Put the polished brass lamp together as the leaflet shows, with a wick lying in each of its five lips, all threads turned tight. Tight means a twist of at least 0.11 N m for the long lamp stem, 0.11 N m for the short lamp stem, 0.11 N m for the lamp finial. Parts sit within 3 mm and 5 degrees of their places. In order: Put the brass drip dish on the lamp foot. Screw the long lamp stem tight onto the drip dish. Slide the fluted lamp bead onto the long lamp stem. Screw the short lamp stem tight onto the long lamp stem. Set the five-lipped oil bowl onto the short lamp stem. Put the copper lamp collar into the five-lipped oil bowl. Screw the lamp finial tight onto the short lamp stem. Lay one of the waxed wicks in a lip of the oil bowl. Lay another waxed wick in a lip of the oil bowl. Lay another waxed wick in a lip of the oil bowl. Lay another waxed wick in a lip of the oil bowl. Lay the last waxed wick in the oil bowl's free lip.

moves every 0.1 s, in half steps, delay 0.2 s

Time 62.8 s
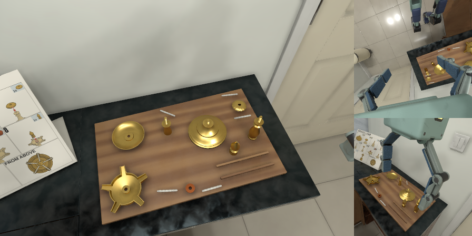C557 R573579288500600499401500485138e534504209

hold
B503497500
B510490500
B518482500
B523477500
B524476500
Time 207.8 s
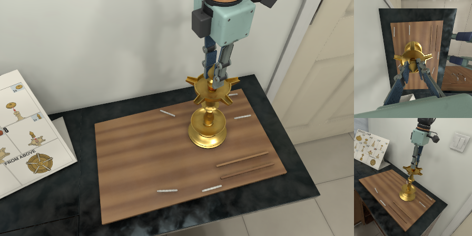C557 R516600344500600500546500411024e552521264

hold
R498500500500550500500
R498500500500600500500e483492492
R498500500500614500500
R498500500500616502500
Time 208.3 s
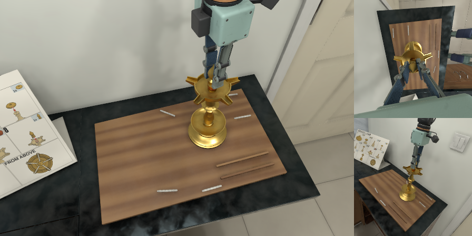C557 R516600343500600500522500402024e550520263

R498500502500616502500
R498500502500618502500
R498500502500618502500
R498500502500618502500
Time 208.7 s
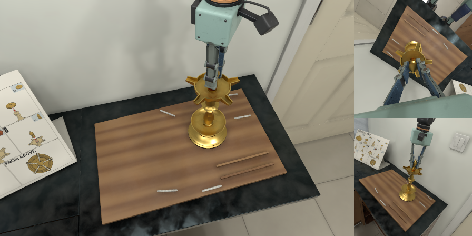C557 R516600343500600500438500421024e544518261

R500500504500616502500
R500500504500616502500e486498496
R500500504500618502500
R501500504502616502500
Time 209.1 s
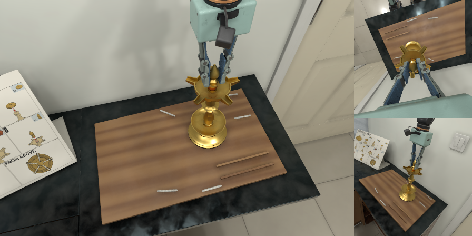C557 R516600343501600500401501511024e540516260

R501500504502614502500
R502500502502618502500
R502500502502618502500
R502500502502616502500
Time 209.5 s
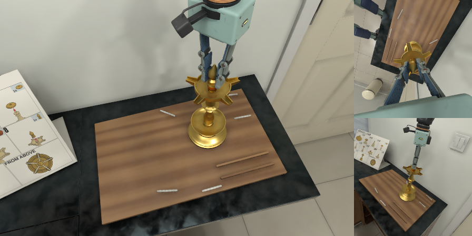C557 R516600343501600499446501584024e535516259

R504500502502616502500
R504500500502618502500e491496493
R502500500502618500500
R502500500502618500500
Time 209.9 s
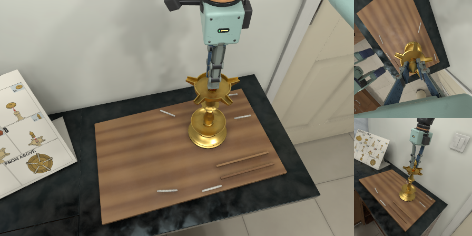C557 R516600343500600499520501598024e532516259

R502500500500618500500
R502500498500608500512
R502500498500566500500
R500500498500524500500
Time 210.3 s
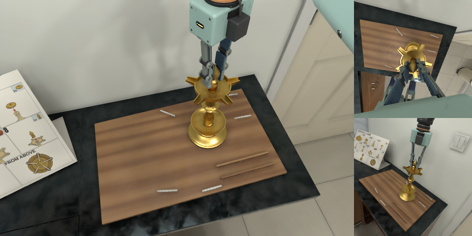C557 R516600344500600500589500546024e528515258

hold
hold
hold
R500500500500450500500
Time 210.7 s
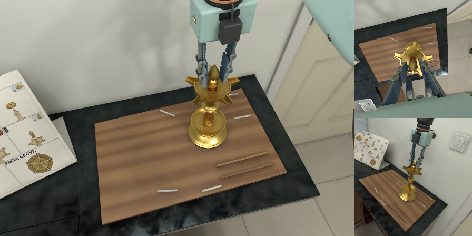C557 R516600343500600500596500527036e527515257

R500500500500402498500
R502500500500386498500e522500505
R500500500500384500500
R502500502500386500500
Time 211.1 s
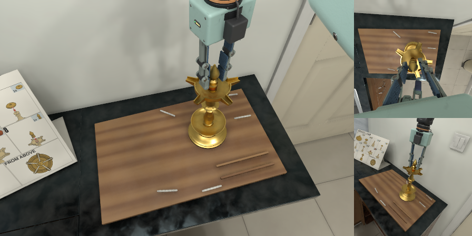C557 R516600343501600500564500577036e530515258

R500500500500384500500
R500500500500384500500
R500500500500384498500
R500500500500384498500
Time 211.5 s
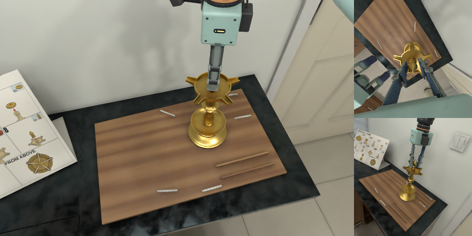C557 R516600343500600500482500598036e534515259

R500502500500384500500
R500502500500384500500e526504505
R500500500500384500500
R500500500500384500500
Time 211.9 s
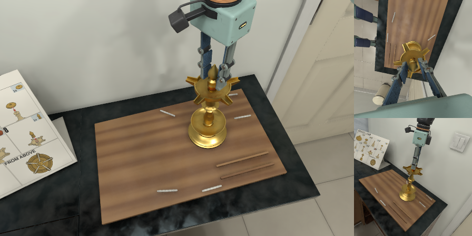C557 R516601343500600500418500558036e538516260

R500500500500384498500
R500500500500382498500
R500500500500386500500
R500500500500384500500
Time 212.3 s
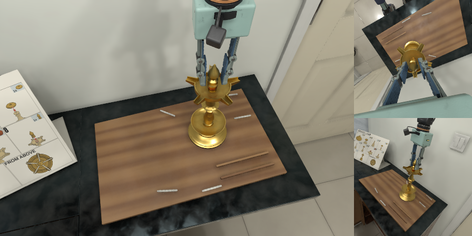C557 R516600343501600500404501473036e542517261

R500500500500384498500e527508507
R498500500500382500500
R500502500500384500500
R500500500502384500500
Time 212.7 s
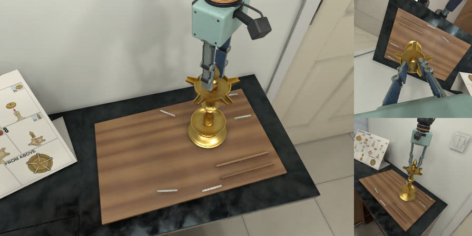C557 R516600344500600500470500405036e548519263

R500500498500392500475
R502500500500432498500
hold
R498500500500498500500
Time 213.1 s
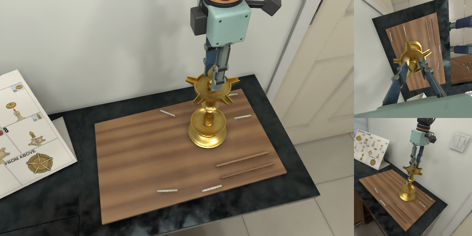C557 R516601343500600500539500408030e552520264

hold
hold
hold
hold
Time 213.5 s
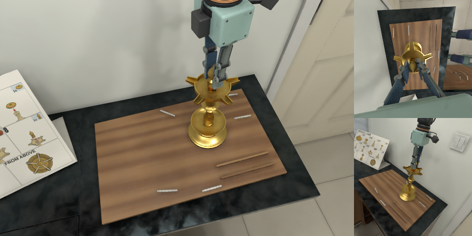C557 R516601344500600500542500409024e552520264

R498500500500544500500
R498500500500588502500
R498500500500604502500e483492492
R498500500500604500500
R498500502500606500500
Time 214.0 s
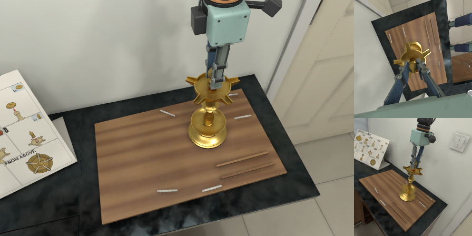C557 R516601343500600500501500400024e549519263

R498500502500604502500
R498500502500606502500
R498500502500606502500
R500500502500604502500
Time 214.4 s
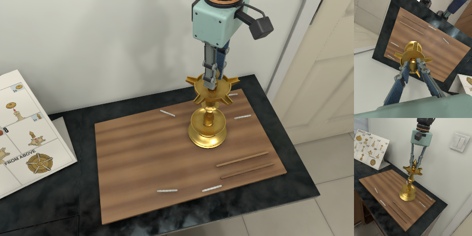C557 R516601343500600500428500430024e544517261

R500500504500604502500
R500500504500604502500e490500501
R500500504500606502500
R501500504500606504500
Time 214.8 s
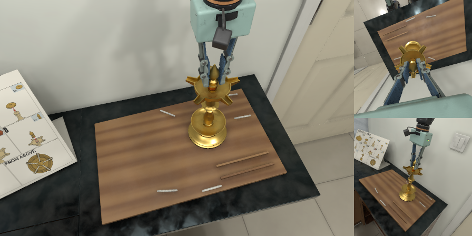C557 R516601343501600500400501503024e540516260

R501500504500606504500
R501500504502606502500
R502500502502604502500
R504500502502604502500
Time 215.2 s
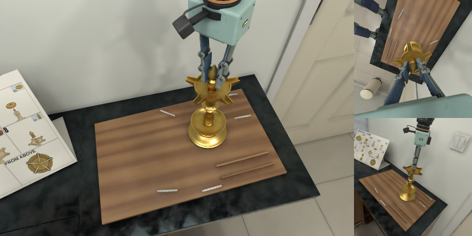C557 R516601343500600499433501574024e536516259

R504500502502602502500
R504500502502584500500
R504500502502562500500
R504500500502542500500
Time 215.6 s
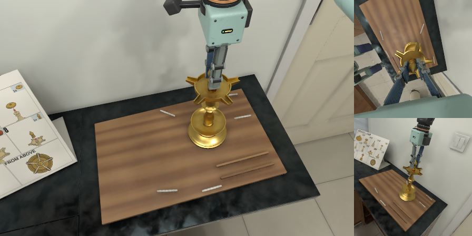C557 R516601343500600499503501600024e532516259

R504500500502528500500
R504500500502524498500
R504500500500522498500
R504500500500522500500
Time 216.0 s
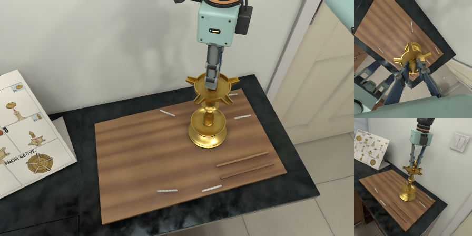C557 R516601343500600500534500594024e531515258

R504500500502522500500
R504500500502522500500
R504500500500522500500
R504500500500522498500
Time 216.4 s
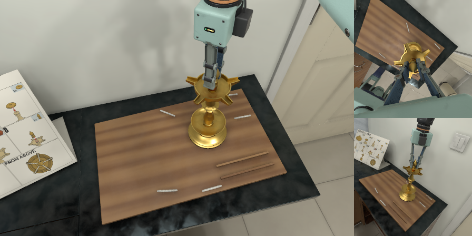C557 R516601344500600500549500587024e530515258

R502500500500522498500
R502500500500516500500
R500500500500492500500
hold
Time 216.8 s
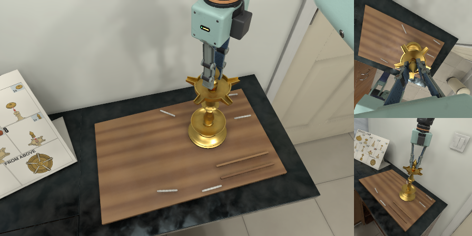C557 R516601344500600500563500578024e530515258

hold
R500500500500498500500
hold
R500500500500504500500
R500500500500514500500
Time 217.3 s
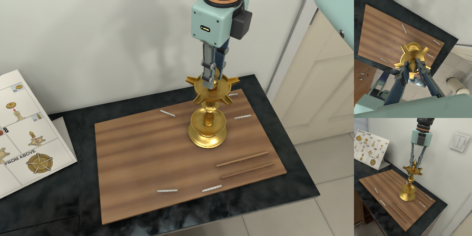C557 R516601344500600500559500581024e530515258

R500500500500520500500
R500500500500522500500
R500500500500516500500
R500500500500508500500
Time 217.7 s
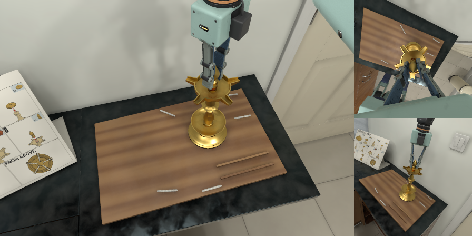C557 R516601344500600500567500574024e529515258

hold
hold
R500500500500502500513
hold
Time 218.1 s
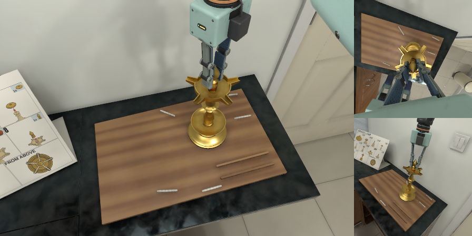C557 R516601344500600500571500571024e529515258

hold
hold
hold
hold
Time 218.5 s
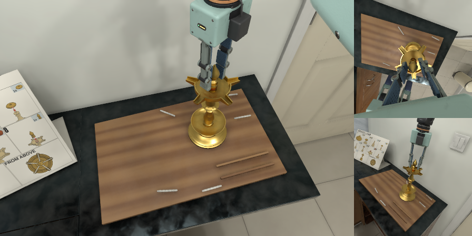C557 R516601344500600500571500570038e529515258

R500482500
R500460500500498500500
R500432498500494500500
R500414498500488500477
R497422494500482500500
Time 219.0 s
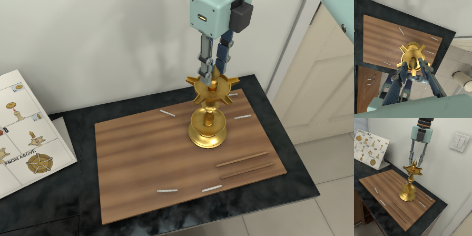C557 R516590344500600500569500573038e529515257

R494448485500478500500
R483492462498476500500
R470530436498476500500
R460562418500476500500
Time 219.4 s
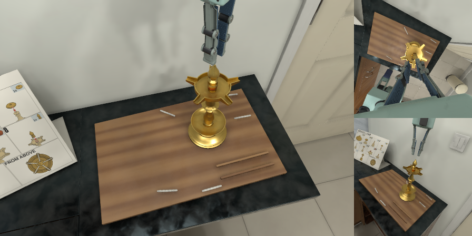C557 R514581339500600500558500582015e529513253

R459576410500476500500
R459582410500474500500
R458586412500474500500
R460592414500476500500
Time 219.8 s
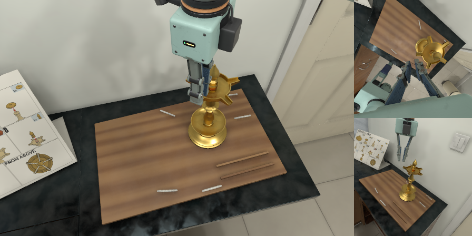C557 R505597321500600500541500591015e530507239

R463596421500476500500
R468604434498476500500
R474612446498476500500
R481622459500476500500
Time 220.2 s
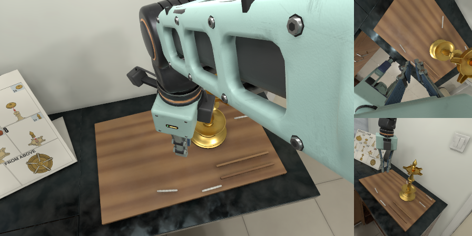C557 R496618304500600500523499597015e528506234

R487622472500476502500
R492610487500476502500
R497592496500478500500e484528565
R500560500500484500500
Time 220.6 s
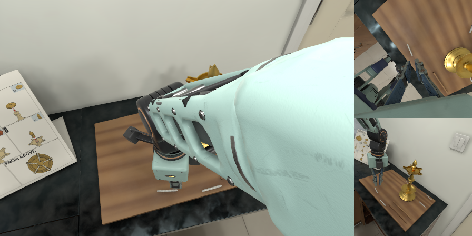C557 R493647297500600500502500600015e523510246

R502536500502490502500
R500516500
hold
hold
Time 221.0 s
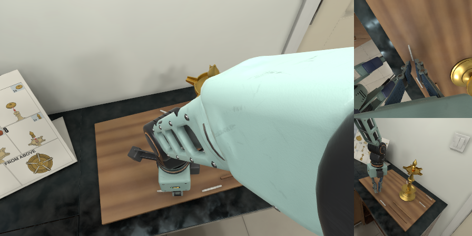C557 R493654297499600500496500600015e522514253

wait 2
R502510502
R502522502
R500524502
R500518502
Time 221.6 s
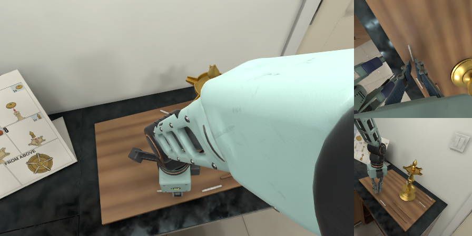C557 R493656297499600500496500600015e521515255

R500508500
R500504500
R500504500500500500486
hold
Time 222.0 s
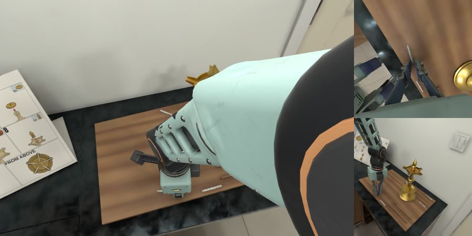C557 R493658297500600500496500600014e521516256

hold
hold
hold
hold
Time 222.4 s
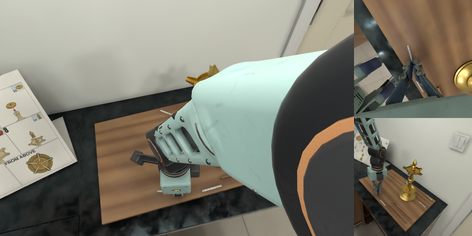C557 R493659297500600500496500600005e521516256

hold
hold
R500488502
R500468502
R500436500500508496500
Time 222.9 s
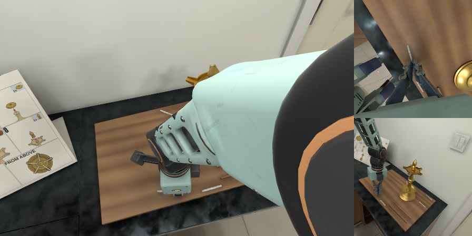C557 R493658297499600500496500600005e521515256

R502412500499518492500
R507404505497528490500
R516402514498538488500
R535406528496540485500
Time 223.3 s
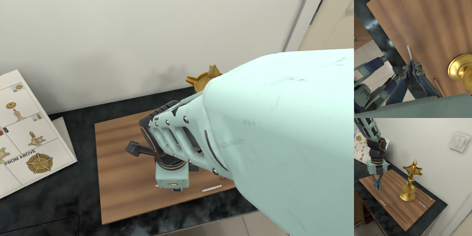C557 R494643298503600500505499600005e523509244

R553408545496540485500
R564412556494542485500
R568418557492542485500
R569418559492542485500
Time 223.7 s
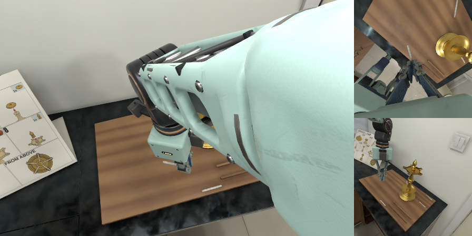C557 R504620306513599494538500592005e525508240

R569418559492542487500
R566426556492540487500
R562434556492540487500
R546460550491538489500e502534567
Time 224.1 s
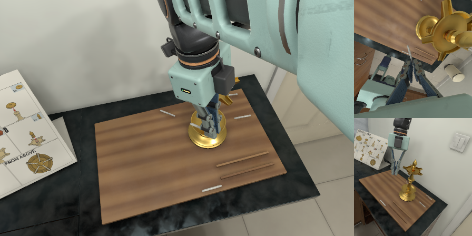C557 R517604317519597484562501578005e526511249

R529484544491536491500
R512504532491528493500
R500516516495518495500
R497514506498508498500
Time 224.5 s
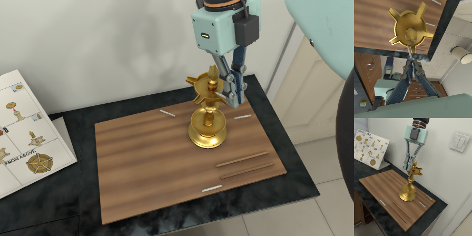C557 R526597328519594471582501557005e525518262

hold
hold
hold
hold
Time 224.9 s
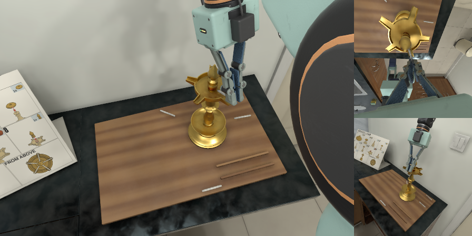C557 R525599329519593470584500554005e525520264

R500508504
R497514508
R497516508
R497512506
R498508502
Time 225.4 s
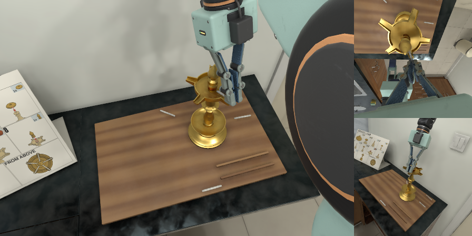C557 R525601330519593470584500554005e524521265

hold
hold
hold
hold
R500500498500502500500
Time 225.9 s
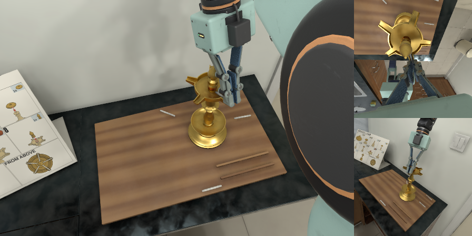C557 R524602330519593470584500554005e524521266

hold
hold
R500500500500500500510
R500500500500500500508
hold
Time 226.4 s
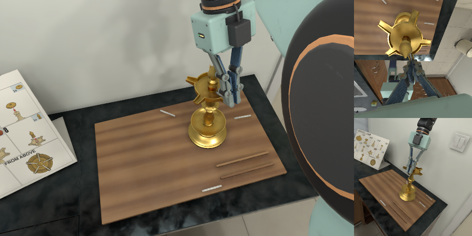C557 R524602330519593470585500553008e524521265

hold
hold
hold
R505486495
R509472489
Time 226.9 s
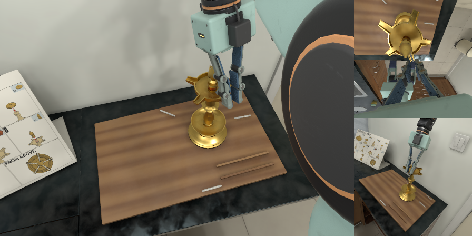C557 R525602330519593470585500553014e524521265

R515468492
R522476503500498500500
R537504527502488502500
R550534551505476505500
